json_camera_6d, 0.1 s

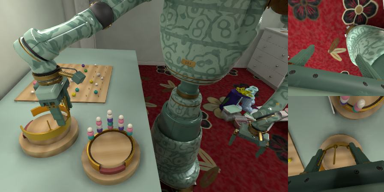R -251 53 517, 3 80 59, 11 59 -80, 70. L 489 256 798, -7 81 58, -85 -36 40, 110. Base. Camera 1282, 8 -81 -57
{"right": {"position": [-0.251, 0.053, 0.517], "rotation": [0.993, -0.088, 0.074, 0.112, 0.587, -0.802], "gripper": 0.070}, "left": {"position": [0.489, 0.256, 0.798], "rotation": [-0.526, 0.459, -0.716, -0.847, -0.355, 0.395], "gripper": 0.110}, "base": [0.000, 0.000, 0.000]}

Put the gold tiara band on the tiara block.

{"right": {"position": [-0.251, 0.061, 0.521], "rotation": [0.993, -0.085, 0.076, 0.112, 0.586, -0.803], "gripper": 0.060}, "left": {"position": [0.489, 0.256, 0.798], "rotation": [-0.526, 0.459, -0.716, -0.847, -0.355, 0.395], "gripper": 0.110}, "base": [0.000, 0.000, 0.000]}
